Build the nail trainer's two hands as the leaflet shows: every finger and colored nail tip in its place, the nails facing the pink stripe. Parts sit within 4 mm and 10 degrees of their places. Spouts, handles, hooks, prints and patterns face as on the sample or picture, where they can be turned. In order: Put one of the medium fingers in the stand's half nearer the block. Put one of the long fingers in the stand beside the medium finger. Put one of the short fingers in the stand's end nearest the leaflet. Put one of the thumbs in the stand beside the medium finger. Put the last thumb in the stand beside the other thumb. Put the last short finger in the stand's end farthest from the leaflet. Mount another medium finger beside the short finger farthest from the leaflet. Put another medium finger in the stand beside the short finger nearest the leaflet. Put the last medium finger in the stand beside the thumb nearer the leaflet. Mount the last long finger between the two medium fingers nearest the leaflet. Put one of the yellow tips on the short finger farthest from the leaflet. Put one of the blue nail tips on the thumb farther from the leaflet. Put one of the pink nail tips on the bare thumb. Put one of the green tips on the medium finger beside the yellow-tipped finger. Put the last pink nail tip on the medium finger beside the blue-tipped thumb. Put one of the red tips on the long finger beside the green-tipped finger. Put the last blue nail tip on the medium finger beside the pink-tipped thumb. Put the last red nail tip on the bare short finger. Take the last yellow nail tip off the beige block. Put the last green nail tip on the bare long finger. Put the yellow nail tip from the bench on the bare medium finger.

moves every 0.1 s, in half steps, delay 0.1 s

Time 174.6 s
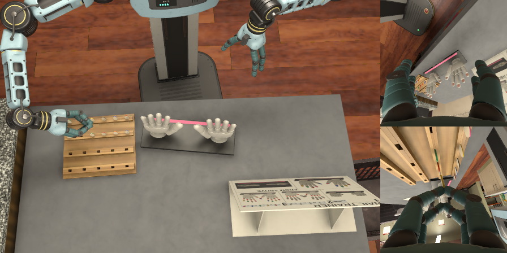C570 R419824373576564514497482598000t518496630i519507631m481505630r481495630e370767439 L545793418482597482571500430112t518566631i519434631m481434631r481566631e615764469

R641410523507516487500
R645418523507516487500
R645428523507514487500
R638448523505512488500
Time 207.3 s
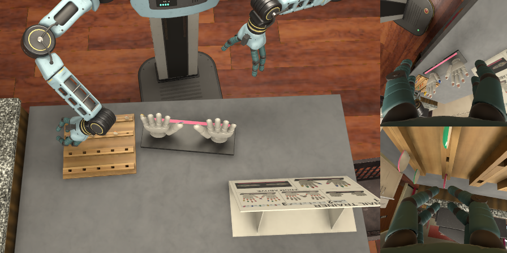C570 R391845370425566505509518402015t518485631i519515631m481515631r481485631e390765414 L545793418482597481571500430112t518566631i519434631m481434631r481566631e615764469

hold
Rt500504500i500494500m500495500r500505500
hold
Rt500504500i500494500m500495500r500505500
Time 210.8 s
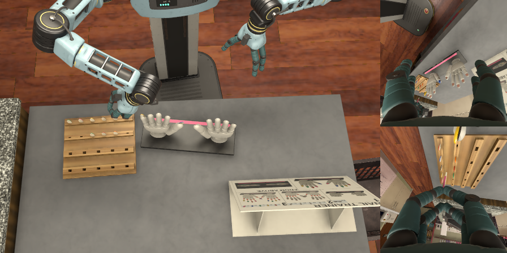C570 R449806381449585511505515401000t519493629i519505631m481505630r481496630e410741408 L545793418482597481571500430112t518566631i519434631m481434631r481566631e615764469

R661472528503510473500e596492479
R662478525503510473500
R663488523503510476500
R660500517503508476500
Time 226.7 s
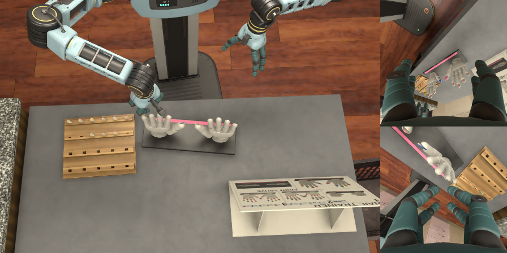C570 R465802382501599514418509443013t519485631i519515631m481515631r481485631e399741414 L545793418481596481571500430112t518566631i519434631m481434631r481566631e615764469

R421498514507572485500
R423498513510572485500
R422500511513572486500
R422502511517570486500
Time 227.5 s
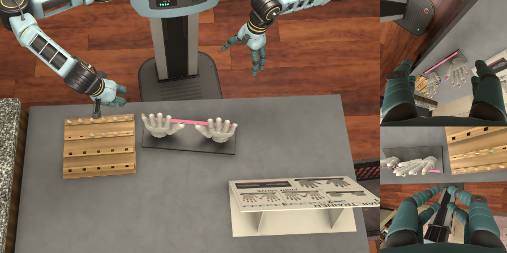C570 R441802385531594516406527522013t519485631i519515631m481515631r481485631e374753434 L545793418481596481571500430112t518566631i519434631m481434631r481566631e615764469

R422506504527566487500
R421508502531566485500
R420510500533564486500
R420512500536564487500
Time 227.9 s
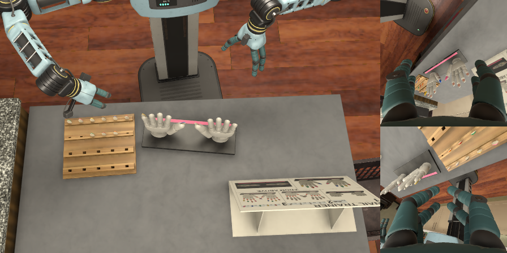C570 R428803385545588517424528558013t519485631i519515631m481515631r481485631e368760444 L545793418481596481571500430112t518566631i519434631m481434631r481566631e615764469

R420512500537562489500
R420514500539560488500
R419518499542558489500
R419522499545558487500
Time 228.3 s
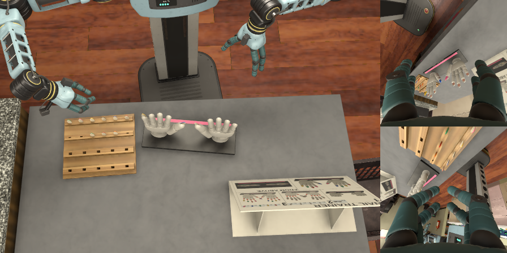C570 R416805385558580518450517585013t519485631i519515631m481515631r481485631e366765450 L545793418482597481571500430112t518566631i519434631m481434631r481566631e615764469

R418528497546556488500
R412538498549554489500
R409552497547550490500
R418568499539540492500
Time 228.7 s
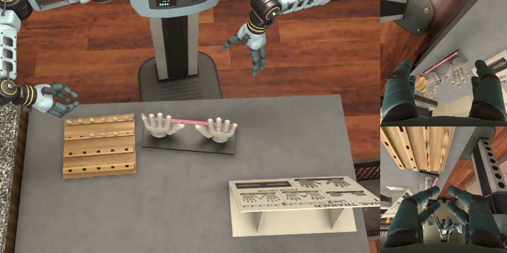C570 R402811385569570518480494598013t519485631i519515631m481515631r481485631e366766451 L545793418482597481571500430112t518566631i519434631m481434631r481566631e615764469

R435582502527528495500
R461586503515514499500
R481584503
R495580503
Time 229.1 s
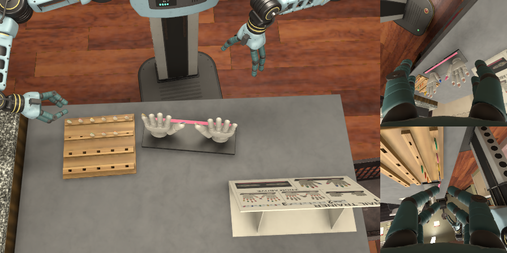C570 R393824385573565518491483598013t519485631i519515631m481515631r481485631e367766447 L544793418482597481571500430112t518566631i519434631m481434631r481566631e615764469

R499576503
R501568502e512512473
R501558502e512514475
R501540502
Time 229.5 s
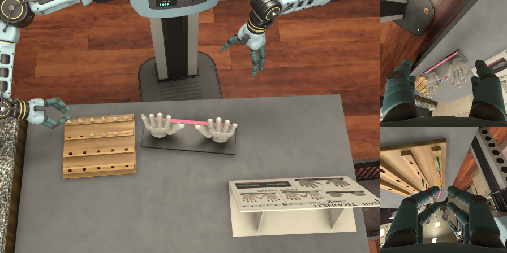C570 R393836385573566519491482598013t519485631i519515631m481515631r481485631e369768442 L545793418482597481571500430112t518566631i519434631m481434631r481566631e615764469

hold
hold
hold
hold
hold
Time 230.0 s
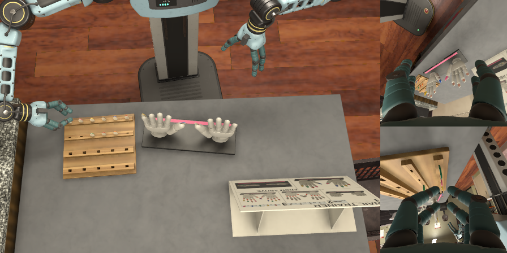C570 R393839385573566518491483598013t519485631i519515631m481515631r481485631e369768442 L545793418482597481571500430112t518566631i519434631m481434631r481566631e615764469

hold
R504498503
R505498502
hold
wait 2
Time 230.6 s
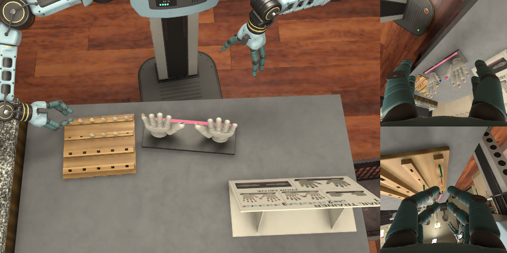C570 R394839385573566518491483598013t519485631i519515631m481515631r481485631e369768442 L545793418482597481571500430112t518566631i519434631m481434631r481566631e615764469

hold
R502502504
R502506504
hold
R501504502
hold
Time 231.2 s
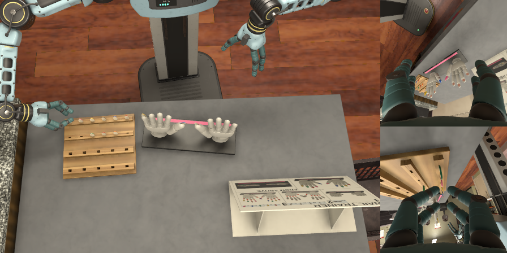C570 R394839385573566518491483598013t519485631i519515631m481515631r481485631e369768441 L545793418482597481571500430112t518566631i519434631m481434631r481566631e615764469

hold
hold
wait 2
R501510502499502498500
R501522502
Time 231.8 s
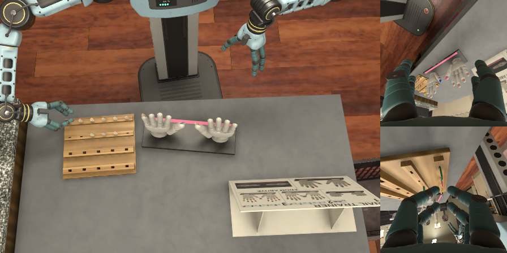C570 R394840385573566518491483598013t519485631i519515631m481515631r481485631e369768441 L545793418482597481571500430112t518566631i519434631m481434631r481566631e615764469

R501530502
R501528502500502500500
R502520504
hold
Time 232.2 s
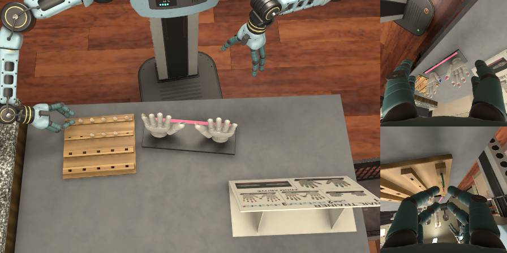C570 R394845384574565517492483598013t519485631i519515631m481515631r481485631e370770439 L545793418482597481571500430112t518566631i519434631m481434631r481566631e615764469

hold
Rt500504500i500496500m500495500r500505500
R501498502
Rt500504500i500496500m500494500r500505500
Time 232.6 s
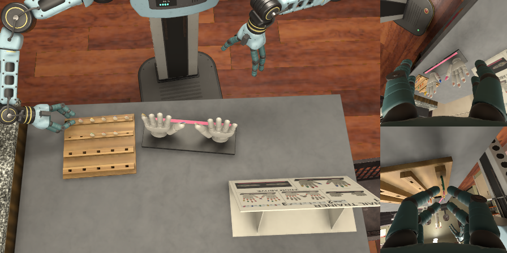C570 R394845385574566517492483598008t519488631i519512631m481512631r481488631e370770439 L545793418482597481571500430112t518566631i519434631m481434631r481566631e615764469

Rt500504500i500496500m500494500r500505500
Rt500504500i500496500m500494500r500505500
Rt500504500i500496500r500505500
Rt500504500i500496500r500504500
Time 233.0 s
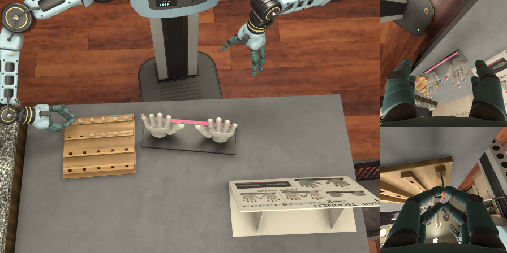C570 R394845385574566517492483598001t519492631i519509631m481506632r481492631e370770439 L545793418482597481571500430112t518566631i519434631m481434631r481566631e615764469

R501492502t500505498i500492497m500491496r500509496
R501486502t500515491i500476485m500475484r500524485
R501476502t500524484i500464472m500463470r500536471
R501468502t500525482i500462468m500461466r500538467
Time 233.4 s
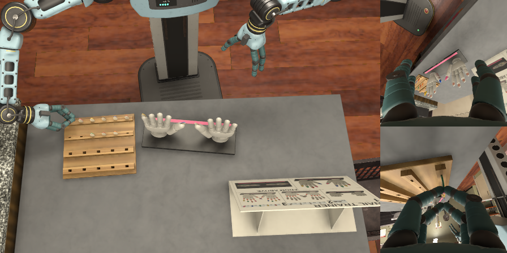C570 R394844385573566517492483598000t519494630i519507630m481505631r481495631e370769440 L545793418482597481571500430112t518566631i519434631m481434631r481566631e615764469

R501464502t500525483i500462469m500461467r500538468
R502466504
Rt500524484
R501486502
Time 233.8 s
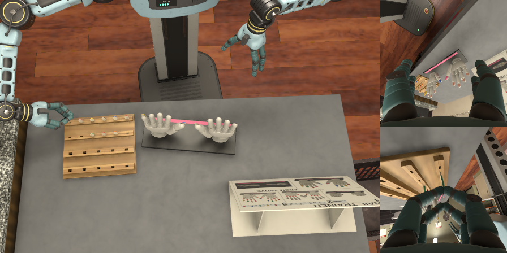C570 R394839385573566517493483598000t519495629i519506630m481504631r481495630e369768442 L545793418482597481571500430112t518566631i519434631m481434631r481566631e615764469

R501494502
hold
hold
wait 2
R514482501
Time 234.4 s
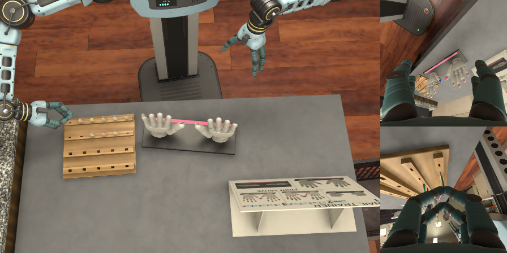C570 R394838385574566517493483598000t519495629i519506630m481504631r481495630e369768443 L545793418482597481571500430112t518566631i519434631m481434631r481566631e615764469

R530466500
R560442497
R588426498502502499500
R612416496
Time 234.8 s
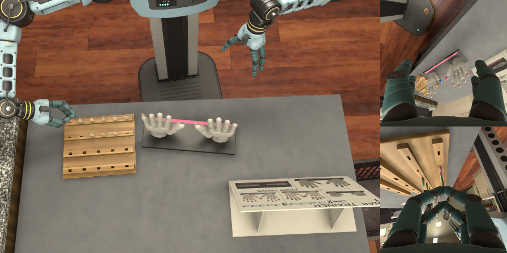C570 R401831384573566517493483598000t519495629i519506630m481504631r481495630e367767446 L544793418482597482571500430112t518566631i519434631m481434631r481566631e615764469

R625414495504504498500
R633416493503504496500
R637418491503504496500
R639420492503504496500
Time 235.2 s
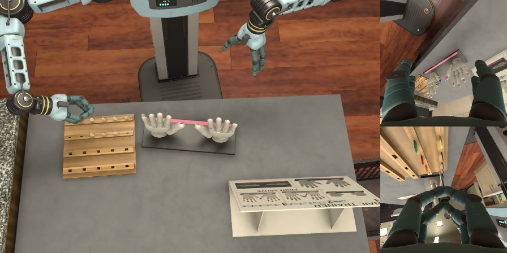C570 R421818382574565517494481598000t519495629i519506630m481504631r481495630e367766447 L545793418482597482571500430112t518566631i519434631m481434631r481566631e615764469

R642424493503504496500
R645428494503504496500
R647432493502506495500e528474446
R647438493e533470436
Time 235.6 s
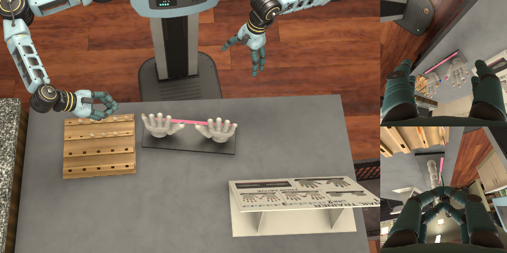C570 R444806380575564516496480598000t519495629i519506630m481504631r481495630e370763440 L545793418482597481571500430112t518566631i519434631m481434631r481566631e615764469

R647446493e539468433
R631464494501504497500e543472433
R613484495e543478440
R579506498
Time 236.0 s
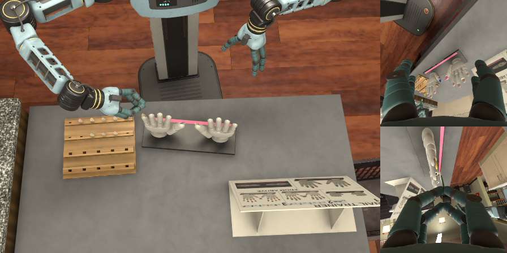C570 R466799378576563515498480598000t519495629i519506630m481504631r481495630e376759430 L545793418482597481571500430112t518566631i519434631m481434631r481566631e615764469

R548522501
R522526502
R508522502
hold
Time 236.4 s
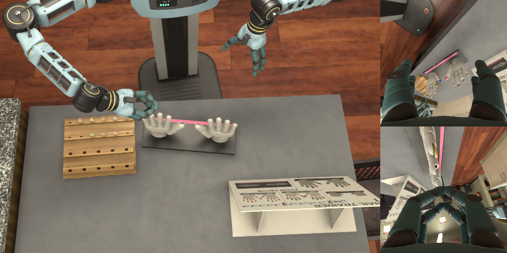C570 R472803378576563515498479598000t519495629i519506630m481504631r481495630e378759426 L545793418482597481571500430112t518566631i519434631m481434631r481566631e615764469

R501506502
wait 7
R499500503t500523485i500462468
hold
hold
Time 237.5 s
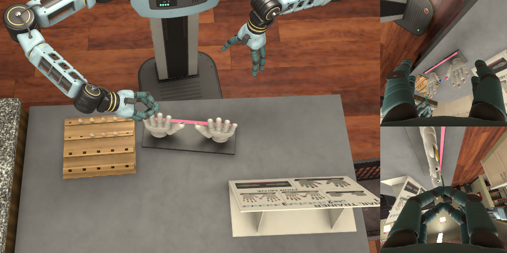C570 R472804378577563514498480598000t519495629i519506630m481504631r481495630e378759426 L545793418482597481571500430112t518566631i519434631m481434631r481566631e615765469

R498502496
R499506494501498497500
R501508493
R501508497
R500508500500500500500
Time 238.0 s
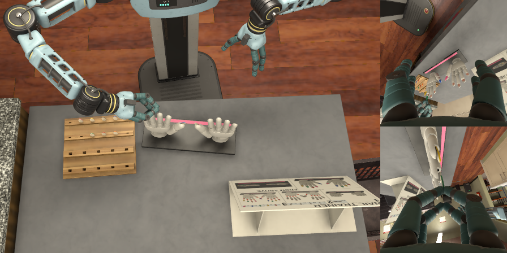C570 R472805377577562515497479598000t519495629i519506630m481504631r481495630e379759425 L545793418482597481571500430112t518566631i519434631m481434631r481566631e615765469

R499508503
R499508503
R499510503
R499512503499502498500
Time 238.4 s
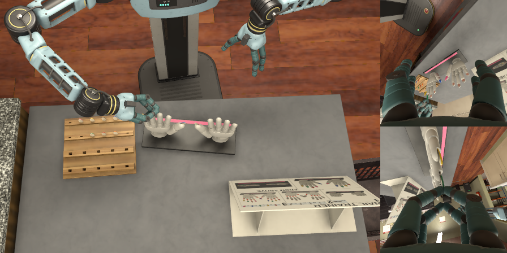C570 R472806377577562515497479598000t519495629i519506630m481504631r481495630e379760425 L545793418482597481571500430112t518566631i519434631m481434631r481566631e615764469

R499514503498502496500
R499518503
R501520502
hold
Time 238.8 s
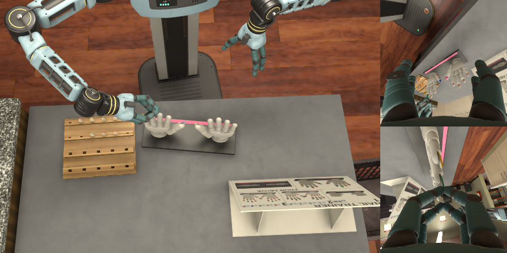C570 R472808377578561514498480598000t519495629i519507630m481504631r481495630e379761425 L545793418482596481571500430112t518566631i519434631m481434631r481566631e615764469

hold
hold
R501510502
hold
hold
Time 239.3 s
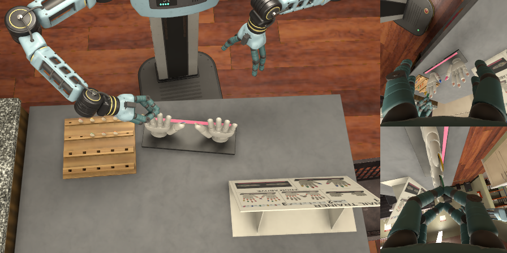C570 R472809377578561514498480598000t518495629i519507630m481504631r481495630e379761425 L545793418482596481571500430112t518566631i519434631m481434631r481566631e615765469

R501506502t500512494i500477487m500478487r500522487
R499502503t501500500i500499500m500499500r500499500
Rt500498500i500502500m500502500r500498500
R498500501t500496500i500503499m500504499r500496499
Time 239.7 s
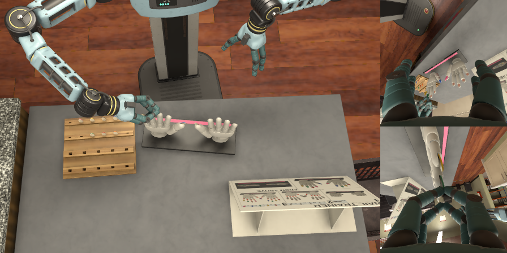C570 R472809377578561514498480598000t518495629i519509631m481506631r481493631e379761425 L545793418482597481571500430112t518566631i519434631m481434631r481566631e615765469

R496488502i500502499m500503499r500498499
R488478502
R464480506
R432494510498498501500t500498501m500503500r500497500
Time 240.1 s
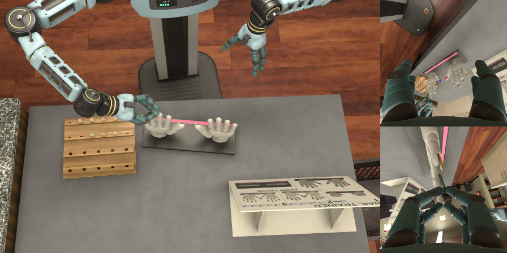C570 R471807377578561514498480598003t518491629i519511630m481509631r481491630e378761427 L545793418482597482571500430112t518566631i519434631m481434631r481566631e615765469

R397518515499496503500t501497502i500501501m500504501r500497501
R370540516497496504500t501495502i500503501m500506501r500495501
R355556518497494504500t500495501r500496501
R349564519497494504500i500503500m500503500
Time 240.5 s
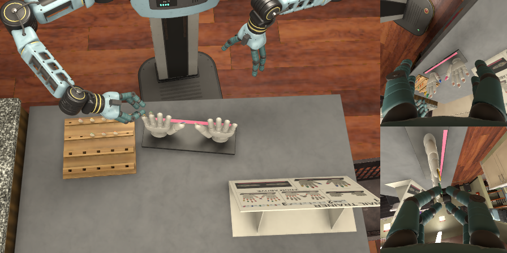C570 R455810379577562514497481598009t519488631i519513631m481513631r481488631e371764437 L545793418481596481571500430112t518566631i519434631m481434631r481566631e615765469

R350570521498494505500t500498500
R351574520498494505500
R353580519498494505500r500499500
R356582520498494505500
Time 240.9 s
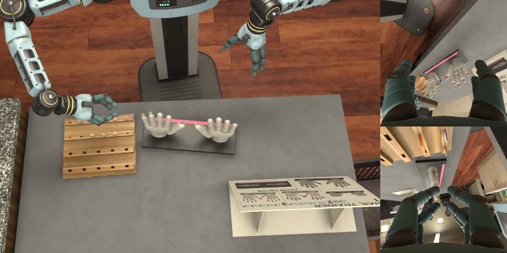C570 R431821382576563516495482598014t519485631i519515631m481515631r481486631e368767445 L545793418481597481571500430112t518566631i519434631m481434631r481566631e615765469

R368580517498494505500
R388574516
R415562512500496504500
R441550509
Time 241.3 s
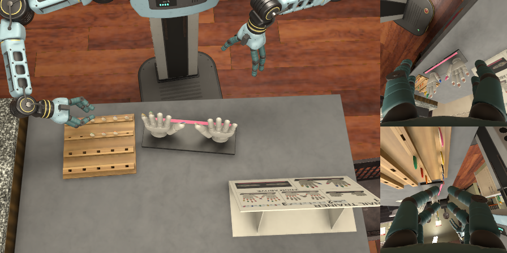C570 R410833385574565517492483598014t519485631i519515631m481515631r481485631e367768446 L545793418482597481571500430112t518566631i519434631m481434631r481566631e615765469

R466534505
R482522505
hold
hold
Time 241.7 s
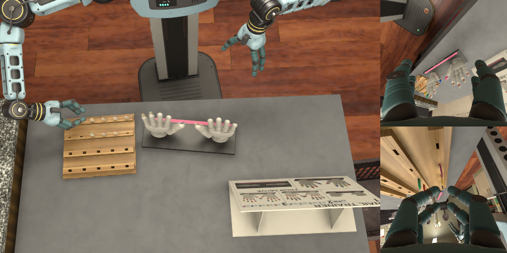C570 R404839385573565518492482598014t519485631i519515631m481515631r481485631e368769444 L545793418482597481571500430112t518566631i519434631m481434631r481566631e615765469

R501502502
R501500502
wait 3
R501510502498500501500
R501522502498502501500
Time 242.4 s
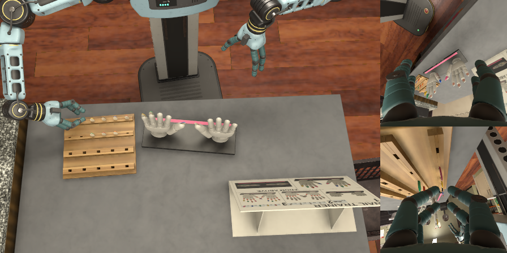C570 R404840386573566518492482598014t519485631i519515631m481515631r481485631e368769444 L545793418482597481571500430112t518566631i519434631m481434631r481566631e615765469

R501530502
R501528502
R501520502
hold
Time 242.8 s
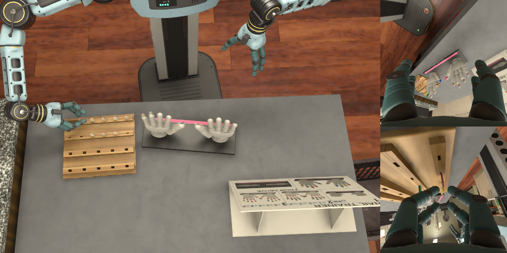C570 R404844386573566517492483598014t519485631i519515631m481515631r481485631e369770442 L545793418482597481571500430112t518566631i519434631m481434631r481566631e615765469

hold
Rt500505500i500496500m500495500r500505500
hold
Ri500496500m500495500r500505500
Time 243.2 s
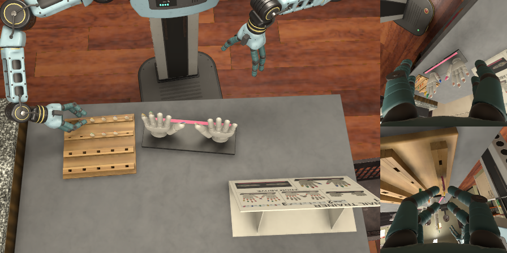C570 R404845385573566517493483598010t519487631i519514631m481513631r481487631e369770442 L545793418482597481571500430112t518566631i519434631m481434631r481566631e615765469

Rt500505500i500496500m500495500r500505500
Rt500505500i500496500m500495500r500505500
Rt500505500i500496500m500495500r500505500
Rt500502500i500498500m500496500r500504500
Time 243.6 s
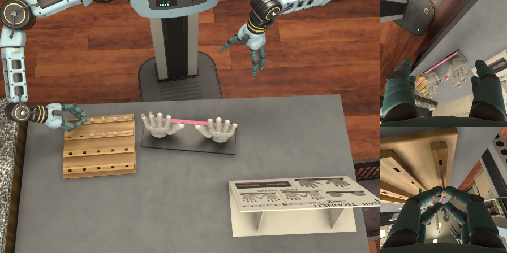C570 R404845385573566517493483598001t519493631i519510631m481508631r481492631e369770442 L545793418482597481571500430112t518566631i519434631m481434631r481566631e615765469

R502492504t500510495i500484492m500485492r500516492
R502486504t500520487i500469479m500470479r500530479
R501476502t500527481i500461468m500462467r500538467
R501468502t500525482i500462469
